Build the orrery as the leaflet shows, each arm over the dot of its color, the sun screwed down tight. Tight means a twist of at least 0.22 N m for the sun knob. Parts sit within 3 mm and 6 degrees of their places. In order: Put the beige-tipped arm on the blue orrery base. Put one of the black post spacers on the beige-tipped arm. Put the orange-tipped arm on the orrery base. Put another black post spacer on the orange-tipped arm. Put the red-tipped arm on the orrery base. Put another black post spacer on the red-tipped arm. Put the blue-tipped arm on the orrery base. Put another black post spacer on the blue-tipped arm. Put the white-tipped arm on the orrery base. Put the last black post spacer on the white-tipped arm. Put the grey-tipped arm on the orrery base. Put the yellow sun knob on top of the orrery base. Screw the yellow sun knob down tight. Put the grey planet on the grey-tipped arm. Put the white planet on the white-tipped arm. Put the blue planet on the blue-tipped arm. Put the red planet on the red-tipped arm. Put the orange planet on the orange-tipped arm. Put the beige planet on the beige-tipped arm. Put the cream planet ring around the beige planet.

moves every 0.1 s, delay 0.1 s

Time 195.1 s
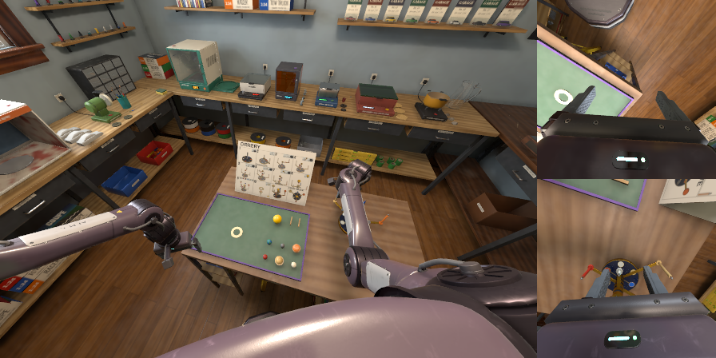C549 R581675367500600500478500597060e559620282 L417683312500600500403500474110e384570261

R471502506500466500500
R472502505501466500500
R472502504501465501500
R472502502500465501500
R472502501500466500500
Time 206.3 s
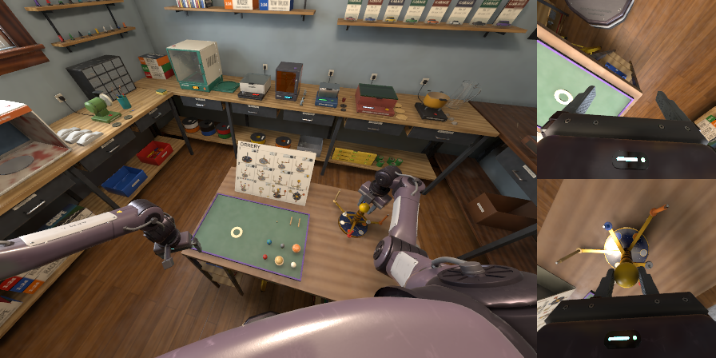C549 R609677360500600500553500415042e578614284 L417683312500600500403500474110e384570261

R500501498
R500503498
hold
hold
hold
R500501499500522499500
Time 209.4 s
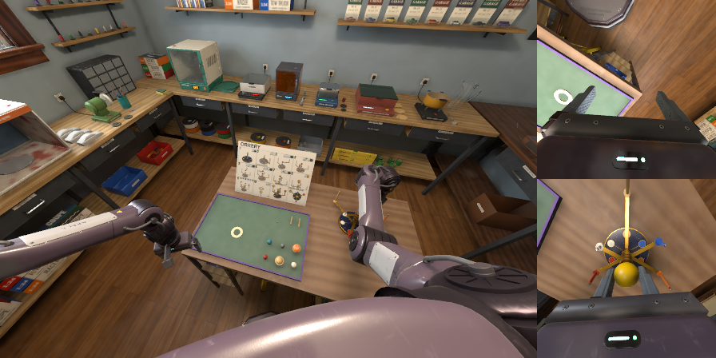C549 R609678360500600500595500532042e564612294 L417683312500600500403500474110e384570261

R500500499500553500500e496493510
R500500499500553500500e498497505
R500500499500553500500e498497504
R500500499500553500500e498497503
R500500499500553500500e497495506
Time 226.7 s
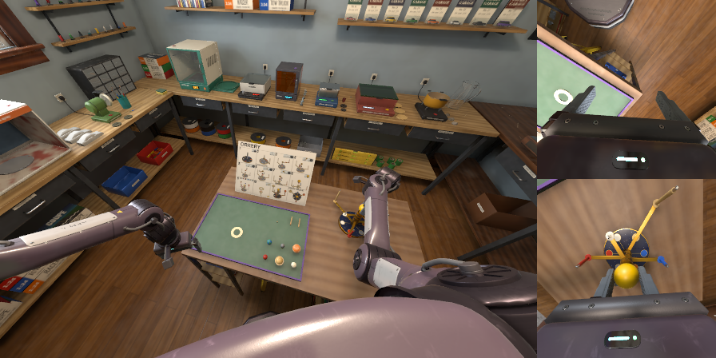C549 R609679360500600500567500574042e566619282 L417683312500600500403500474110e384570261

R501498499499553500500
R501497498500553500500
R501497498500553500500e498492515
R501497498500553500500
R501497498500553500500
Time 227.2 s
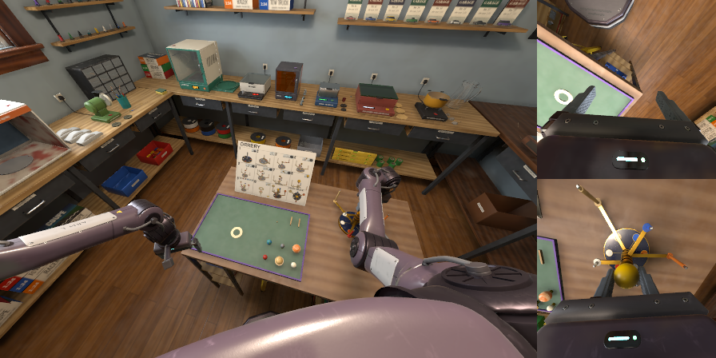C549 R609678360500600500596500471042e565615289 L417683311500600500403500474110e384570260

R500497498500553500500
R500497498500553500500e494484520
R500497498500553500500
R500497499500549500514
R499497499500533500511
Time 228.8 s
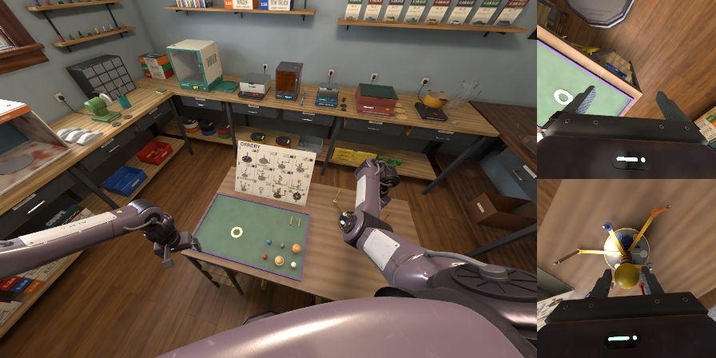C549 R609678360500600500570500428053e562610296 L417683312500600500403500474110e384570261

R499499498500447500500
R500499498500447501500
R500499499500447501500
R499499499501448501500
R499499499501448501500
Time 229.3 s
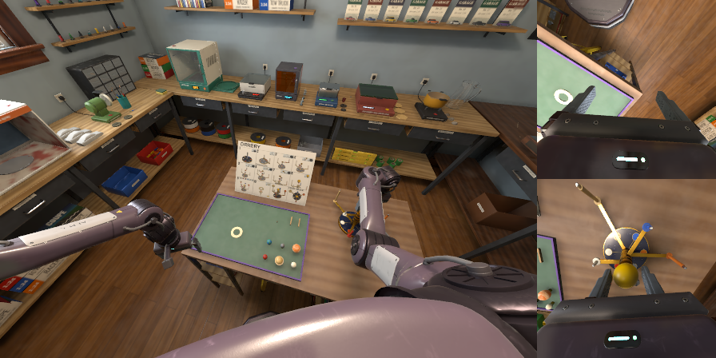C549 R609678360500600499595500532053e566616287 L417683312500600500403500474110e384570261

R500499498501447500500
R500498498501447500500
R499499499501447500500
R500499499500448500500
R500499499500448501500
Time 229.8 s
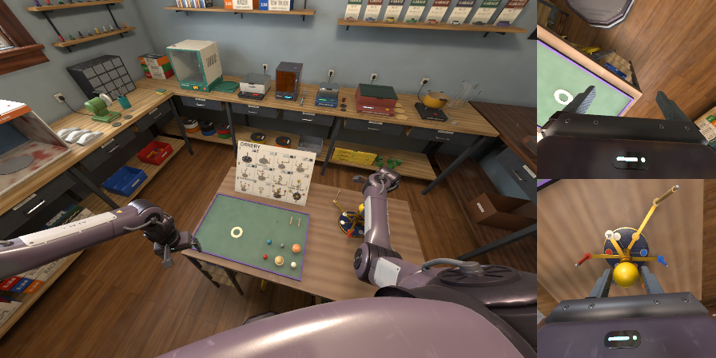C549 R609678360500600499522501598053e567619281 L417683312500600500403500474110e384570261

R500499499500447501500
R499499499501447500500
R500499499501447500500
R500499498500447500500
R500499498500448500500
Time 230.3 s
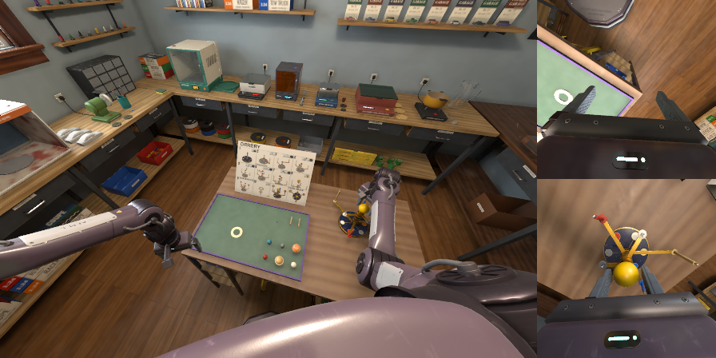C549 R609678360501600500428501569053e568620279 L417683312500600500403500474110e384570261

R500499499500447501500
R500499499500447501500
R499499499500447500500
R499499499500447500500e511494506
R500499499500447500500
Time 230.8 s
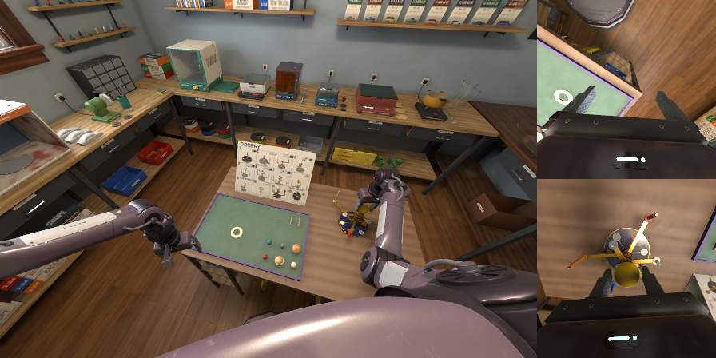C549 R609678360500600499401500484053e572619280 L417683312500600500403500474110e384570261

R500499499500448501500
R499498499500448501500
R499498499500447501500
R499499498500447500500
R500499498501447500500
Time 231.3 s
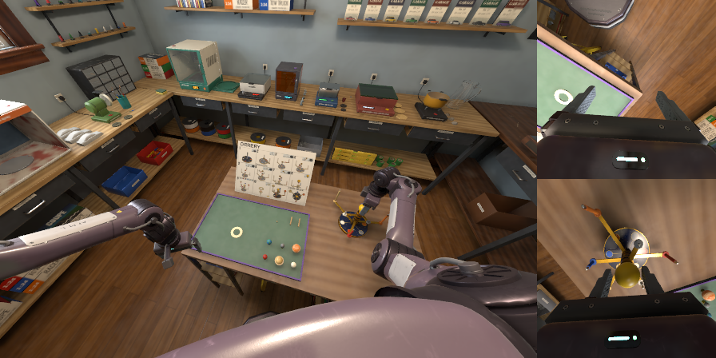C549 R609678360501600499462500407053e579615283 L417683312500600500403500474110e384570261

R500498498500447501500
R499498499500448501500
R499499499500451501493
R499499498500466500500
R500498498500483500500
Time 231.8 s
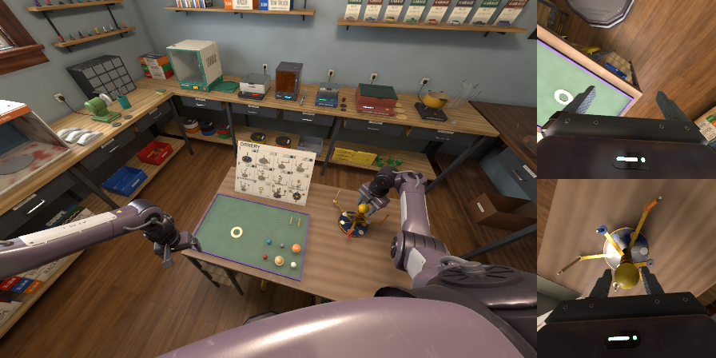C549 R609679360500600499551499414053e588608285 L417683312500600500403500474110e383570261

hold
hold
R498499499500500500493
hold
R499499498501500500493
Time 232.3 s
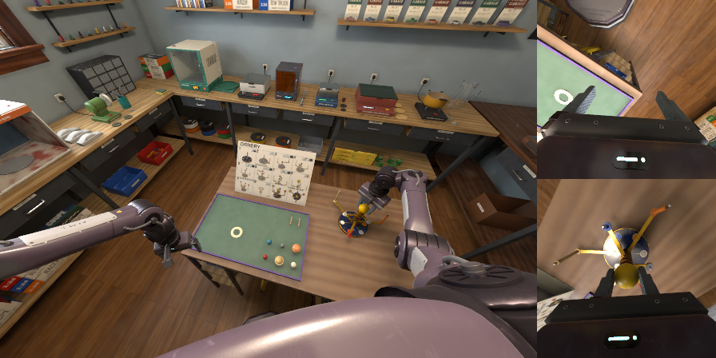C549 R609678360500600499554499416042e588608286 L417683312500600500403500474110e383570261

hold
R499499498500500500493
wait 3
R499499499500523500500
R499499499500545500500e485510499
R499499499500553500500
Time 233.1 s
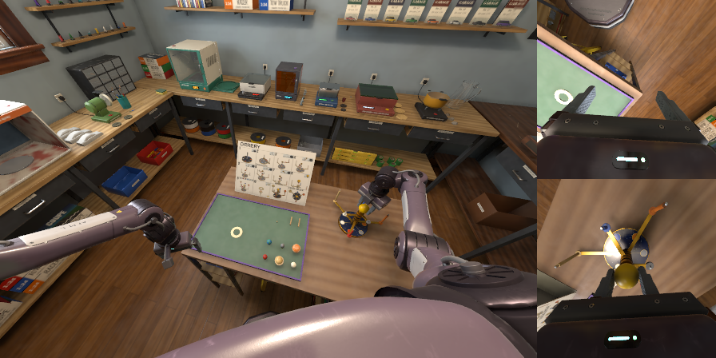C549 R609679360500600500532500405042e585610285 L417683312500600500403500474110e383570261

R499499499500554500500
R499499499500554500500
R499499500500554500500
R499499500500554500500
R499499500500554500500
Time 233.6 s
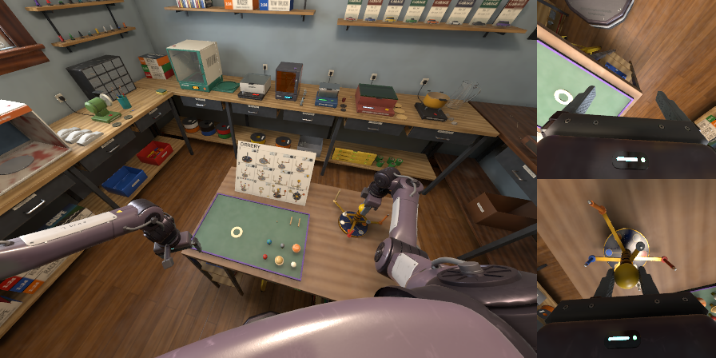C549 R609679360500600500437500422042e576616282 L417683312500600500403500474110e384570261

R499499500500554500500
R500499501501554500500
R500499501501554500500
R500499501501554500500
R500499501501554500500
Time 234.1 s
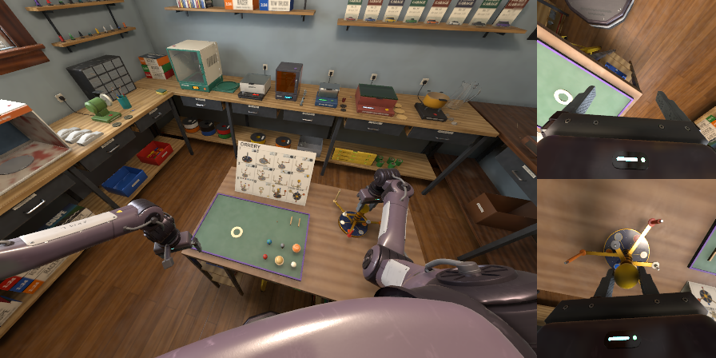C549 R609679360500600499401500513042e571620280 L417683312500600500403500474110e384570261

R501499501501554500500
R501499501500554499500
R501499501500554499500
R501499501501554499500
R502499500501554499500
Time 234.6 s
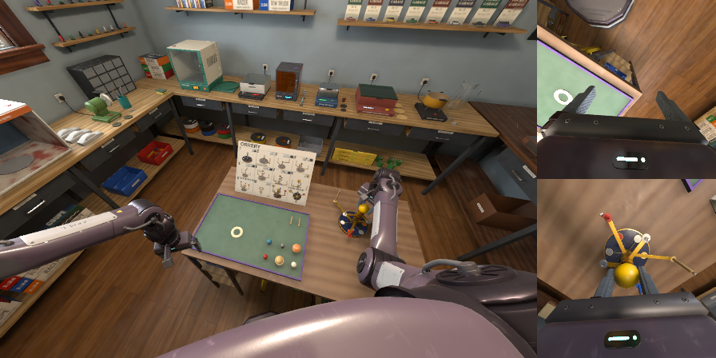C549 R609679360499600499459501591042e568620279 L417683312500600500403500474110e384570261

R502499500500554499500
R502499500500554500500
R502499500500554500500
R502499499500553499500
R502499499500553499500
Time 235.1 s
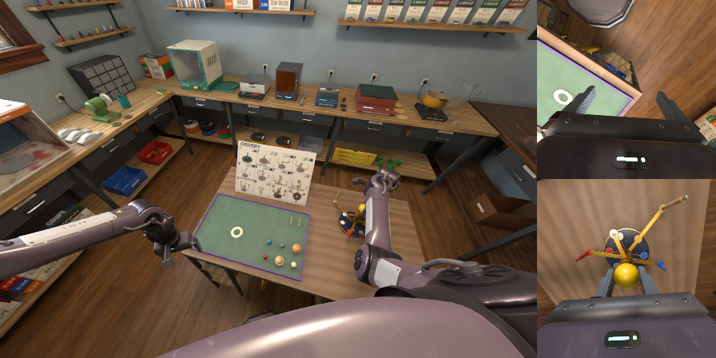C549 R609679360500600500556500583042e567619282 L417683312500600500403500474110e384570261

R501499499500554500500
R501499499500554500500
R501498499500553500500
R501498498500553500500
R501498498500552500500e495488517
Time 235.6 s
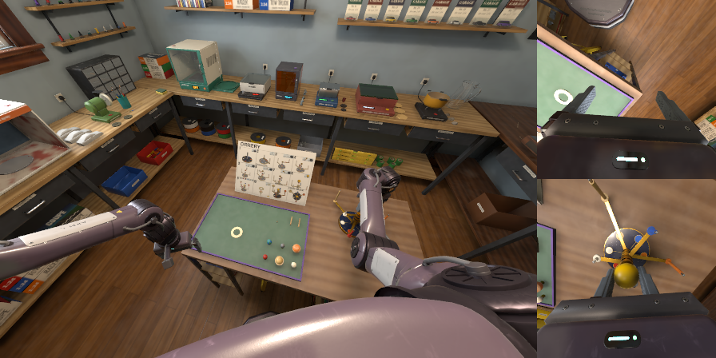C549 R609679360500600500599500485042e565614290 L417683312500600500403500474110e384570260

R500498498500543500500
R500498498500534500500
R500498499500531500500
R500498499500530500500
R500498499500530500500
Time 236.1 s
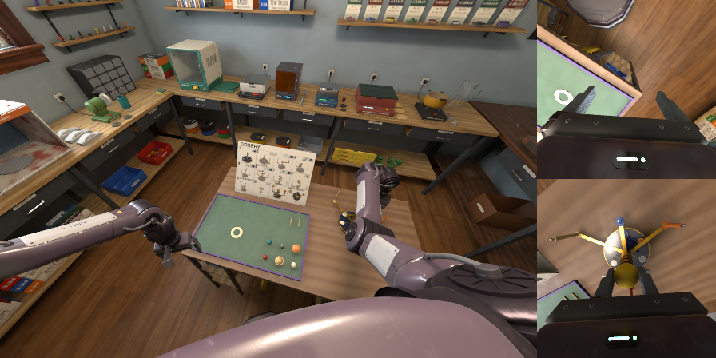C549 R609679360500600500570500429042e562610297 L417683312500600500403500474110e384570261

R500498499500530500500
R499498499499530500500e497493509
R499498499499529500500
R499499499500519500500
hold
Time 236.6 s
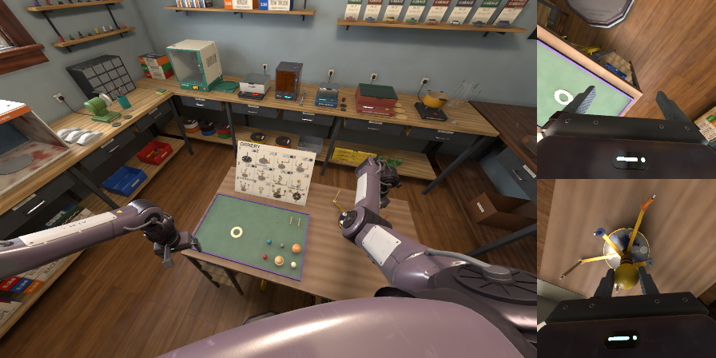C549 R609679360500600499525499403042e561606301 L417683312500600500403500474110e383570261

hold
hold
R498499499500508500500
R498499499500514500500
R498498499500517500500
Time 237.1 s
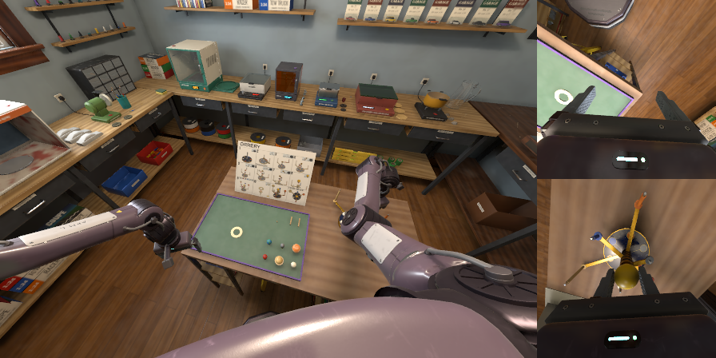C549 R609679360500600499516499401042e560606302 L417683312500600500403500474110e383570261

R498498499500516500500
R499498500501510500500
hold
hold
hold
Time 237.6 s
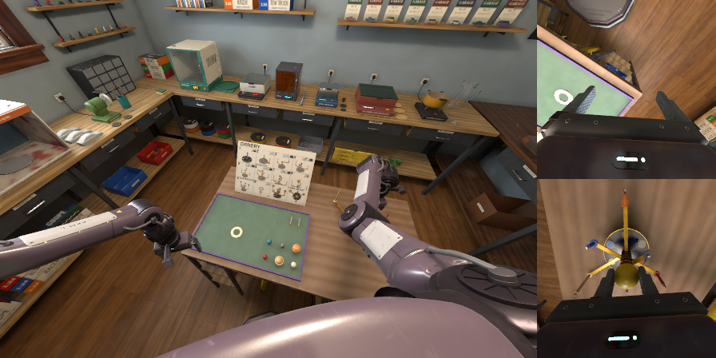C549 R609679360500600499498499400041e559605303 L417683312500600500403500474110e384570261

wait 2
R499499500500512500490
R499498500500524500500
R499498500501524500500e493484514
R499498500501515500500
hold
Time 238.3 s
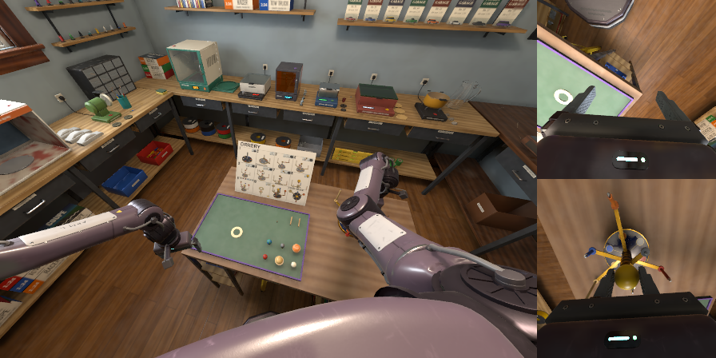C549 R609679360500600500468500405042e557600306 L417683312500600500403500474110e384570261

hold
hold
hold
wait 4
R501498500500501500500e501493505
R500498500500503500500e500491507
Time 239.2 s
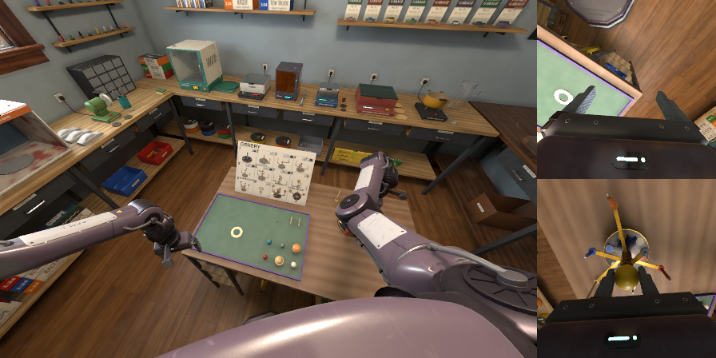C549 R609679360500600500468500405042e557600307 L417683312500600500403500474110e384570261

R500498500500504500500e500492506
R501498500500504500500e501493505
R501498500500504500500e501494504
Re501495503
R501498500501502500500
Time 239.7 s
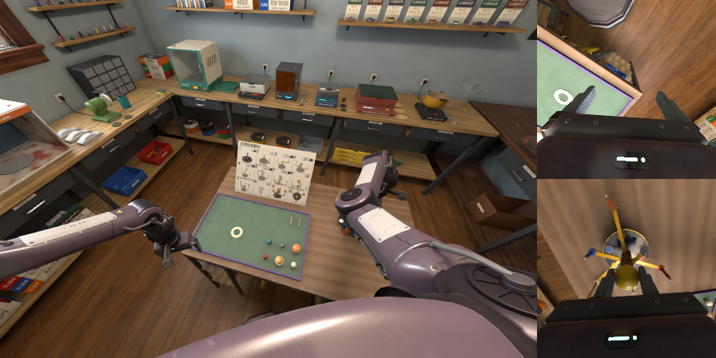C549 R609679360500600499463499407042e556597309 L417683312500600500403500474110e384570261

hold
hold
R502500500
R502501500e502495503
R502501500501506500500e500488508
R502501500501512499500e498482513
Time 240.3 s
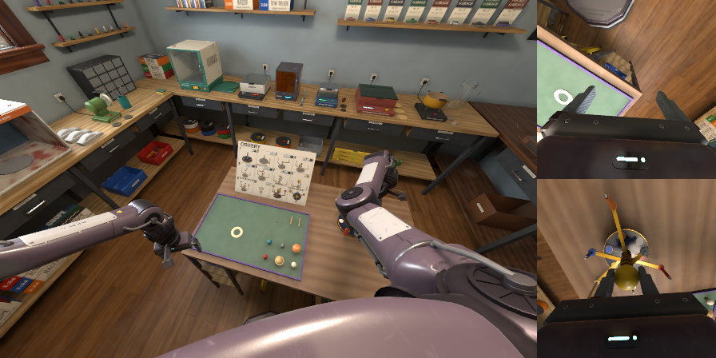C549 R609679360500600499461499408042e557595311 L417683312500600500403500474110e384570261

R502501500500514499500e498479513
R501501501500514500500e501478512
R502501501501513500500e502480510
R501501501501511500500e502483508
R501501502501508499500
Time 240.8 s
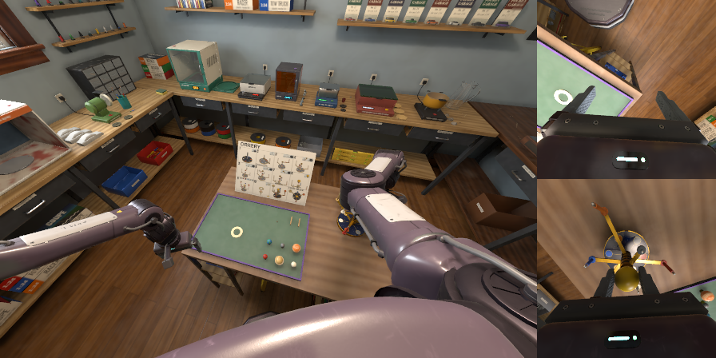C549 R609679360500600499441499419042e556584317 L417683312500600500403500474110e384570262

R501501502501505500500e503490504
R501501502501503500500
hold
hold
R501500503
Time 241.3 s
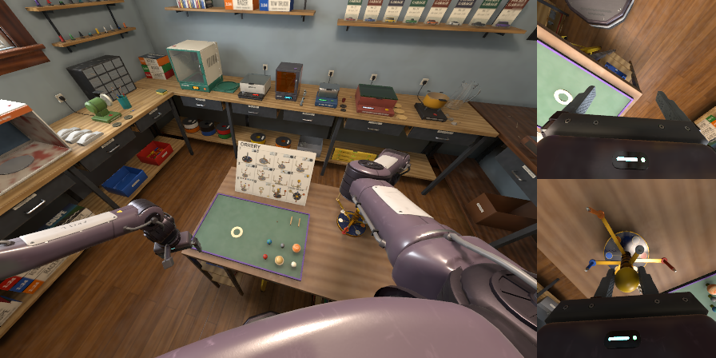C549 R609679360499600499436499423041e556582318 L417683312500600500403500474110e384570262

R501498503501500499515
R501498503501500499514
hold
hold
hold
hold
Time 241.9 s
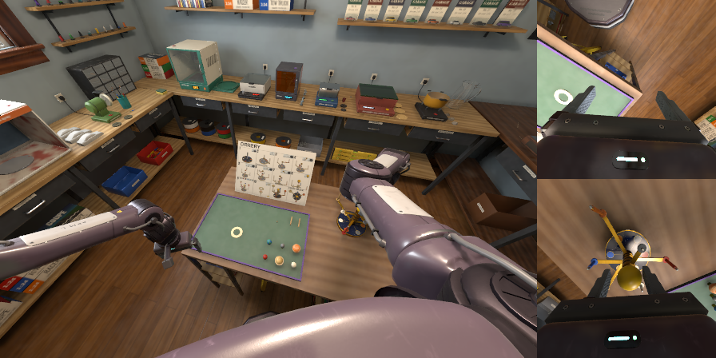C549 R609679360500600499436499423055e556581317 L417683312500600500403500474110e384570260

R500497497
R500491497e500490504
R500484499e499483506
R500477499e497480507
R499475498e496480506
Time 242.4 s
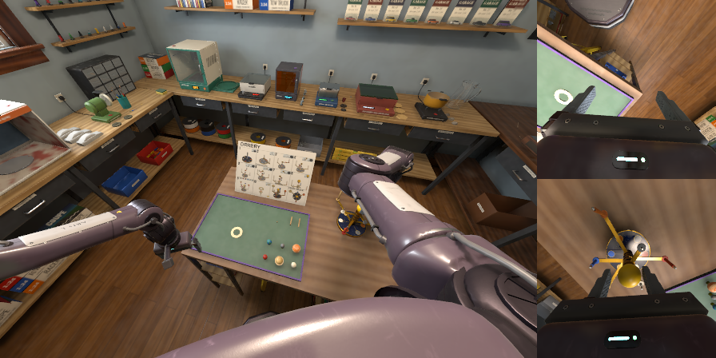C549 R609674360500600500436500423055e554575320 L417683312500600500403500474110e384570261

R499478498e498483505
R500484498e499486503
R499492498e501494502
hold
hold
